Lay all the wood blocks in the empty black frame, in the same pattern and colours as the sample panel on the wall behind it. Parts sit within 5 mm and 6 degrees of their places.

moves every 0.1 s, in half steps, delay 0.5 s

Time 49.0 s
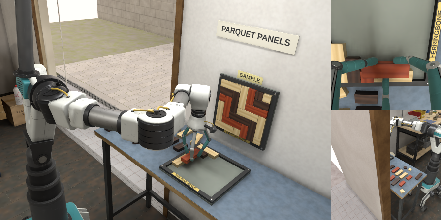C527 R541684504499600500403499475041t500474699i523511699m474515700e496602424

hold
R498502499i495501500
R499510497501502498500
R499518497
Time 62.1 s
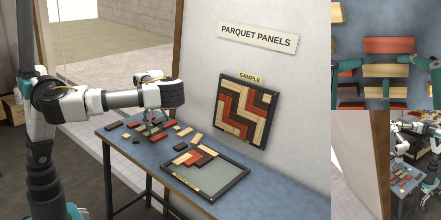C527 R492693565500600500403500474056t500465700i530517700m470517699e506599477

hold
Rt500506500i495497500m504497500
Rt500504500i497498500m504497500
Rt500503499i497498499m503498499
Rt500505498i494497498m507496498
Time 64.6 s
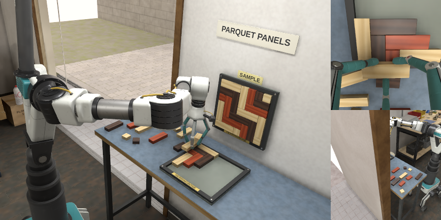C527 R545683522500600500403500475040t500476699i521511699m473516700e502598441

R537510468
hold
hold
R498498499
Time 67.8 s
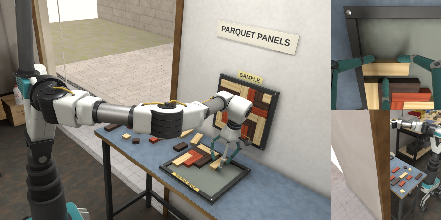C527 R568690504486598514404490474057t500465700i530517699m470518699e503604441

R486466510494500494500
R476466524494500494500
R455476549495500496500
R432484581495500496500e505488518
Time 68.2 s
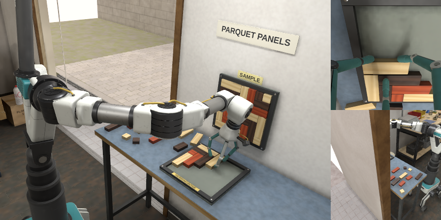C527 R566690507485598516404489473057t500465700i530517699m470518699e502604441

R412490606495500496500e507488530
R399494619495498496500e509488538
R396496622497498497500e512488550
R396498622497498497500e512488561
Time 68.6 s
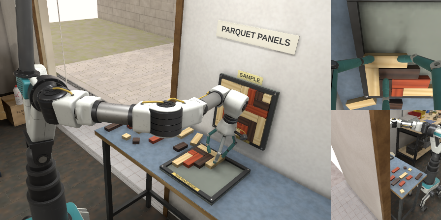C527 R563685510488598512404492474057t500465700i530517699m470518699e502602440

R396498622497500495500e512490567
R396498622497500495500e513490580
R394498622497500497500e510490587
R396496622497498497500e507488597
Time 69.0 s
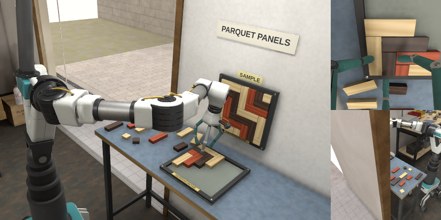C527 R548684528490599509404493473057t500465700i530517699m470518699e503600446

R396496622495498496500
R397498621495498494500
R397498621e494496613
R397498621497500495500e487494615
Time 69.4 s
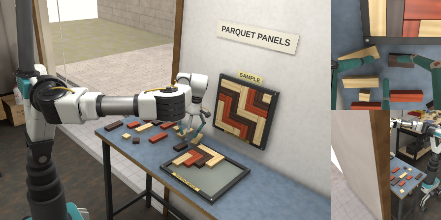C527 R531684549493599507404495473057t500465700i530517699m470518699e505597458

R396496622497500495500e478492621
R396496622497500495500e471494625
R400502617497500497500e465500625
R409508610497500497500
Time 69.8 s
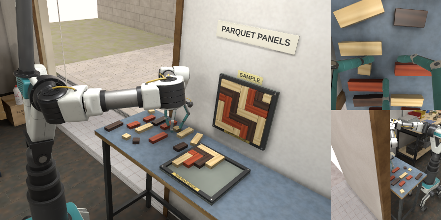C527 R514684569495600504404497472057t500465700i530517699m470518699e505595476

R424514589497498497500
R443516566497498497500
R465512539
R481508519501500498500
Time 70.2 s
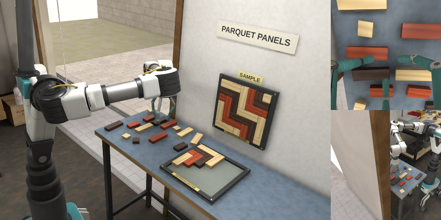C527 R500684587498600502404498473057t500465700i530517699m470518699e502594492

hold
hold
hold
hold
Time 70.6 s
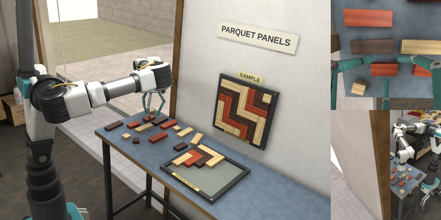C527 R487687602499600499404499472057t500465700i530517699m470518699e495596512

hold
R498514499t500501500m501500500
R499530497
R499534497
R498526499
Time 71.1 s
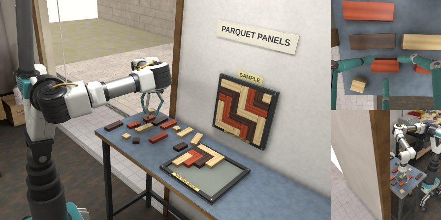C527 R487688603500600500404500472057t500465700i530517699m470518699e495596513

R497514501
hold
hold
hold
hold
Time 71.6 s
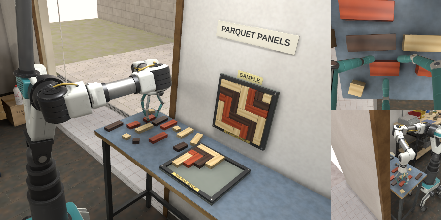C527 R487692603500600500404500472056t500466700i530517699m470518699e495599513

Rt500505500i496498500m504497500
hold
Rt500505500i496498500m504497500
Rt500504500i496498500m504497500
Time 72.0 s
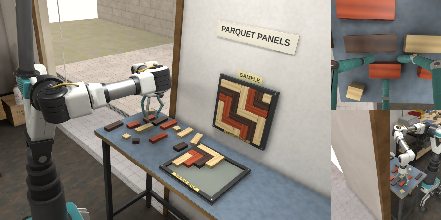C527 R487694603500600500404500472056t500466700i530517699m470518699e495600513

Rt500502499i498499499m503498499
Rt500505498i494497498m507496498
R498486499t500504499i495498499e497488501
R498462499t500504499i495498499m508496498
R504444493i496500500m507496499
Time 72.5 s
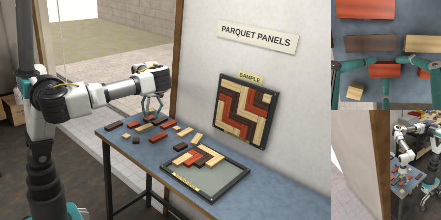C527 R487694603500600500404500472047t500471700i526515699m474515700e495600513

R515440478
R538452451i495501500m506495499
R565470422t500502500e531484422
R587486397e538494401
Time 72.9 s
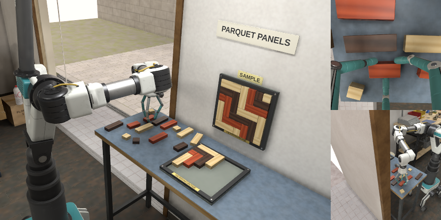C527 R487692603500600500404500472043t500473699i524513699m474515699e495598513

R597494386e536498392
R600498383e531502388
R600498383498502499500e524504390
R598496382e519506395
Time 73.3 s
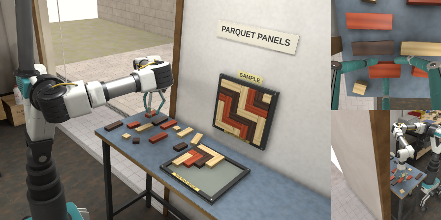C527 R491684598500600500404500472043t500474699i523513699m474515700e496594509

R598496382e514510397
R598498382t500503499i497498499e509510400
R601498381e504510407
R601498381e501512412
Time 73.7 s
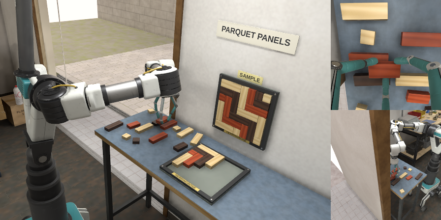C527 R510683577500600501404500472043t500474699i523513699m473515700e504593486

R600498383e497512417
R600498383i496501499m508496498e494514420
R600498383e494514433
R600496383e492514439
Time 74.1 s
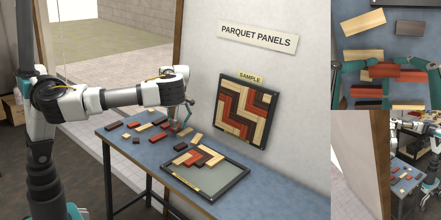C527 R525683559500600500404500473042t500474699i523513699m473515700e505594473

R598496382e492512447
R598496382499502497500e493514456
R598496382e496516467
R595498385e498516479
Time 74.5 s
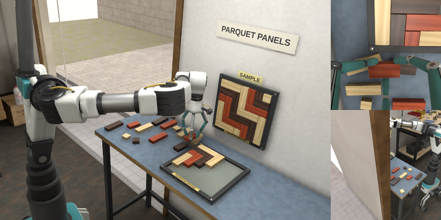C527 R544683537500600500404500473042t500474698i523512699m474515700e505596455

R588500394t500502500i495502499m507495498e501516490
R572504412e503512499
R551508438
R530510463
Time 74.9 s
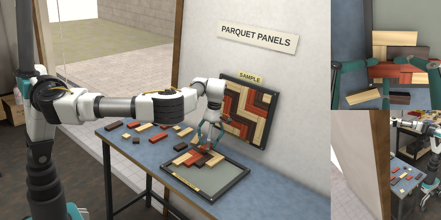C527 R562683517500600500404500473042t500475698i523512699m474515700e503598446

Ri497498499m508496498
hold
R498498499
hold
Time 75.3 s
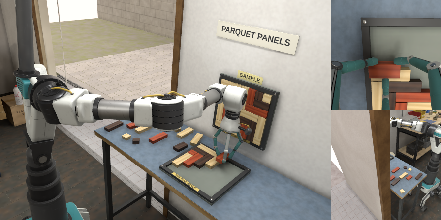C527 R575684501500600500404500474042t500475699i522513698m473515700e503599444

hold
R496504499500504500500i496501500
R496514499500506500500
R498522499
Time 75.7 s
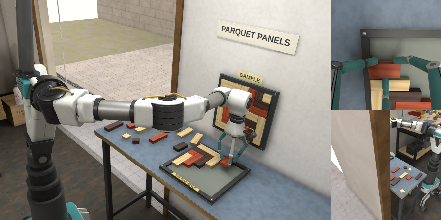C527 R577686499501600500404500474041t500474699i523512698m474515700e503600444

R499524502
R499518504i496501499m506495498
R499512504
R499506502502500501500
hold
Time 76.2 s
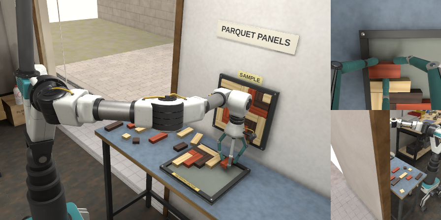C527 R577688499500600500403500476042t500474699i523512699m474515700e503601444

Ri498499499m508496498
hold
hold
Rt500501500i498500500m503498500
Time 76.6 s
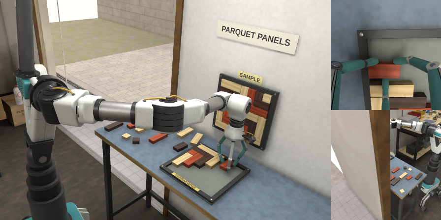C527 R578691499500600500403500476042t500474699i522512698m473515699e504602445

R496498501t500501500i500501500m499500500
Rt500499500m499500500
R496498501501500503500t500498500i501502500m499500500
R499494497511498512500t500497500i502502500m498501500
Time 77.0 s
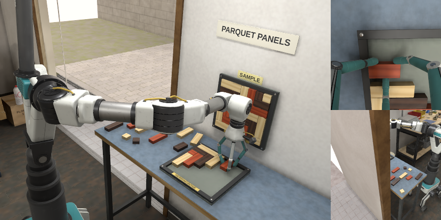C527 R578691499500600500403500476041t500474699i523512698m474515699e504603445

R501490496521496521500t500497500i503502500m497501500
R498490499526498525500t500497500m497501500
R489492507522498522500t500496500i503502501m500501500
R483492515515500513500m502500500
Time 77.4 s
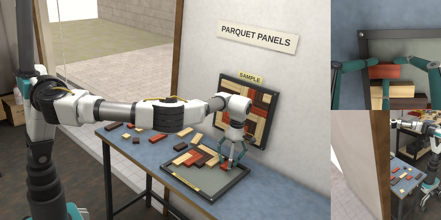C527 R578691499500600501403500476044t500473699i523512698m472516700e504603445

R478494518508500507500i502502501
R481494515
R486492510500500500500
R491480508497500497500
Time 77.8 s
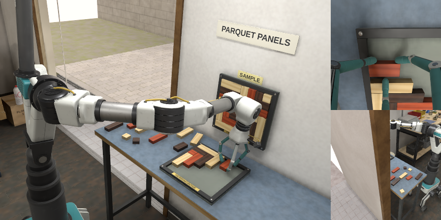C527 R577690500487598512404491474051t500469699i526515699m469517700e504605448

R490468505494502494500e499482497
R476464509494510494500e493476481
R455468515494524498500
R419480531496540501500t500499501
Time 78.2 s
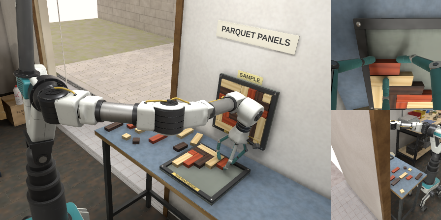C527 R574690503484597516404489474053t500467699i528516699m471517700e504605448

R385488545494554505500
R361494555494564505500e476492431
R354494559496568505500e478492443
R351498560496568505500e481494454
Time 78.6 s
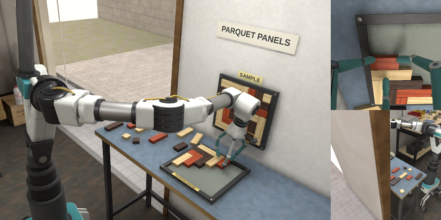C527 R572685504488598513403491479053t500467699i528516700m471517700e503602444

R349498561494568506500e486492470
R349498561494570506500e492494485
R350496562492570504500e498488499
R351498560492570504500
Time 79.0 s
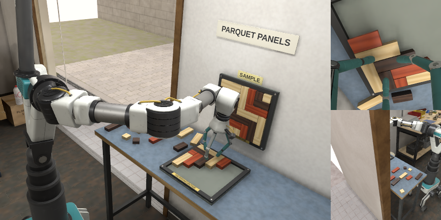C527 R552684513491599514401489513054t500466700i528516700m471517700e499599432

R352498562492568504500
R352498562492568504500
R350498562491568503500e521480561
R350498562491570503500e523476581
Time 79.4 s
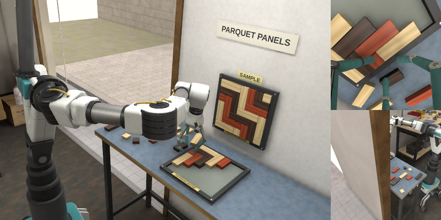C527 R527684523494599513415488551054t500466700i528516700m471517700e497598429

R353498560489570503500e523468593
R362502557489570503500e521474607
R377508551489566503500e517478606
R406516539489558501500
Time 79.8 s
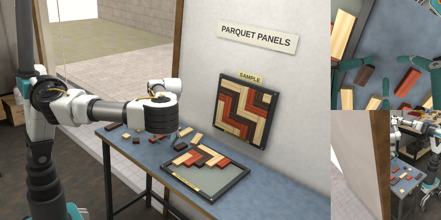C527 R503684533498599510441491580054t500466700i528516700m471517700e500595436

R437516528491546501500
R464512514496528501500
hold
R493500502
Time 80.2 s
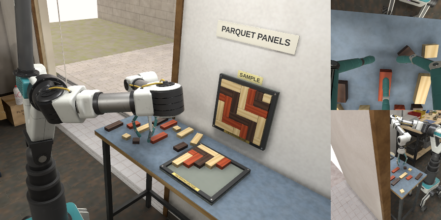C527 R480685542500600504476497597054t500466700i528516700m471517700e503590454

R496498501
hold
hold
R498514499t500504499i497498499m504498499
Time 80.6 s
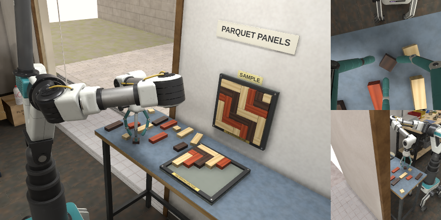C527 R472687545500600500497500600054t500466700i528516700m471517700e504589464

R498530499t500506499i493496499m507496499
R497534501t500503500i497499500m503498500
R497528501t500499501i502501501m498501501
hold
R498506499t500498500m498501500
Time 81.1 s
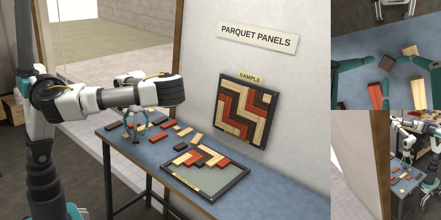C527 R472688545500600500497500600052t500467700i528516699m472516699e504590464

hold
hold
R497498501
hold
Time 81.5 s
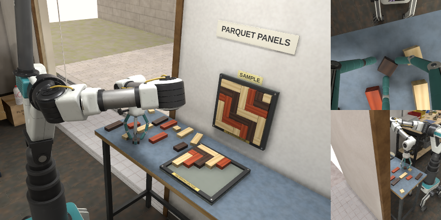C527 R472693545500600500497500600048t500469700i526515700m473515700e505593465

Rt500506500i495497500m505497500
Rt500512500i490494500m510494500
Rt500513500i489494500m510494500
Rt500502499i497499499m502499499
Rt500499498i494498497m505498497
hold
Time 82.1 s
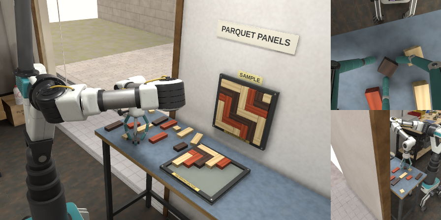C527 R472693545500600500497500600047t500470700i526515700m474515699e505593465

R498486499
R497462501i495499499
R508444496500498500500
R526438489500494500500
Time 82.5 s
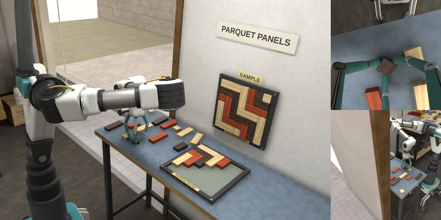C527 R472693545500600500497500600035t500478699i522511700m478511699e505593465

R560452475500486500500m505499499
R601470459500480500500
R633486445500476500500e487510408
R648494438500472500500e484516411
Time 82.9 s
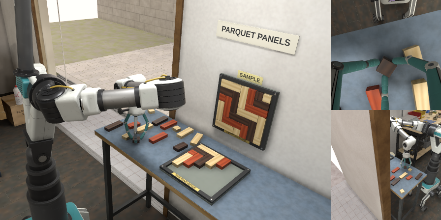C527 R473689545500600500497500600034t500478698i521510699m478510699e505591463

R653496435499472497500e484516417
R653496435499472497500e485516434
R653498435499472497500e487516448
R655498436499470497500e490518459
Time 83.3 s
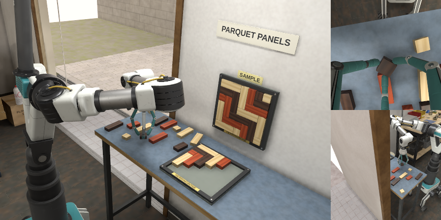C527 R487683540499600500487500599034t500478698i521510699m478510699e503590451

R655498436499470497500e494518473
R655498436499470497500e498514487
R653498435501470498500e503516499
R653498435501472498500e507510513
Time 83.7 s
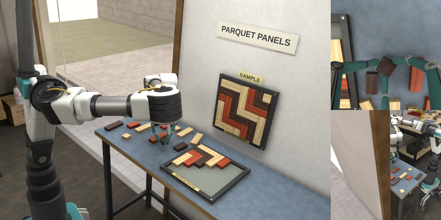C527 R513683529499600500471499596034t500478698i521510699m478510699e501592439

R653496435499472497500
R653496435499472497500
R647498440499470497500
R635500444499470497500
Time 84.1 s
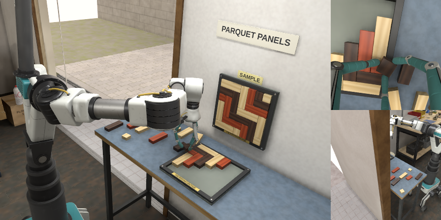C527 R536683519499600500457500590034t500478698i521510699m478510699e500594436

R611502453499472497500
R580508467499478497500e513518559
R546510479501484498500e508516540
R522506490e503508524
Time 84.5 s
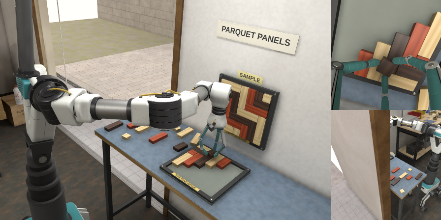C527 R566683507499600500441499581034t500478698i521510699m478510699e502597442

hold
R498496499499500497500
R497496501
hold
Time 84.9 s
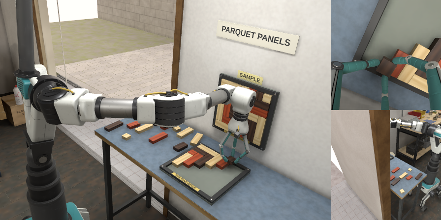C527 R582685501499600500431499572034t500478698i521510699m478510699e505600451

R496496501501500498500
R493498502
R492500504
R492506504
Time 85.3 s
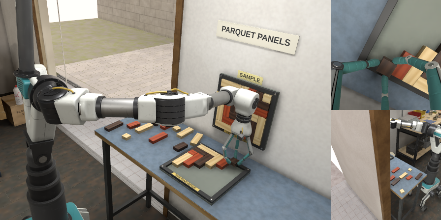C527 R583685500499600500429500571034t500478698i521510699m478510699e505600452

R495512503
R495516503
R495514503
R496512505
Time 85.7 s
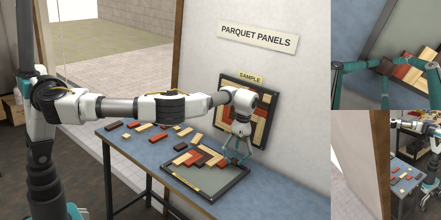C527 R583685500500600500429500571034t500478698i521510699m478510699e505600451

R496508507
R496504505
hold
hold
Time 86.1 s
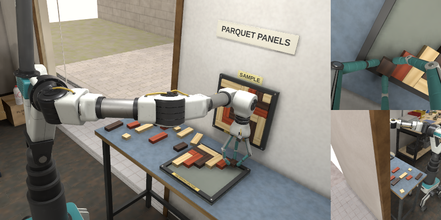C527 R583688501500600500429500571034t500478698i521510699m478510699e505601451

hold
hold
hold
R496496501
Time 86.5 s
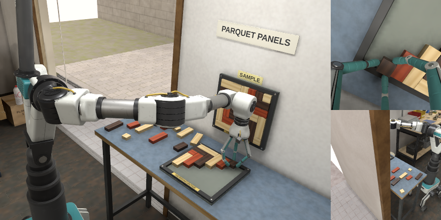C527 R583690502500600500429500571034t500478698i521510699m478510699e505602452

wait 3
Ri496500499m505500500
R496498501t500496501i499502500m501502500
Rt500493501i503504500m497504500
Rt500492501i505505500m496505500
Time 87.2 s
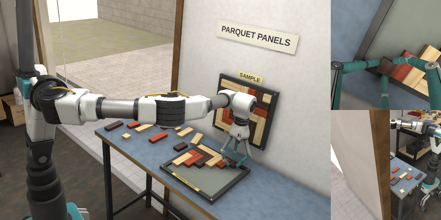C527 R583690502500600500429500571034t500478698i521510699m478510699e505602452

R496494501t500495501
R496490499
R496480499i503503501
R493470502
R476468509500502500500i500500501
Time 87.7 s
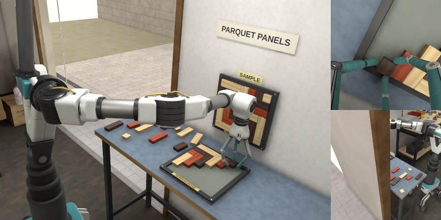C527 R583690502500600500429500571043t500472699i524513699m475514699e505602452

R452470518500506500500i499499500
R413480536500508500500e489482457
R377488551500510500500e485482447
R352494562500512500500e485484449
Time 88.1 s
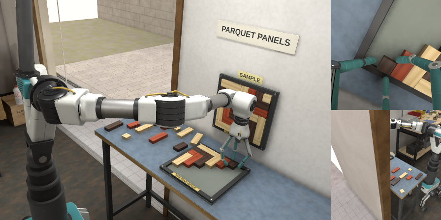C527 R583688502500600500429500571049t500469700i527516700m474515699e505601452

R341496565499514502500e486490458
R340496567501514503500e490492472
R340498567501514503500e494492486
R340498567501514503500e497494495
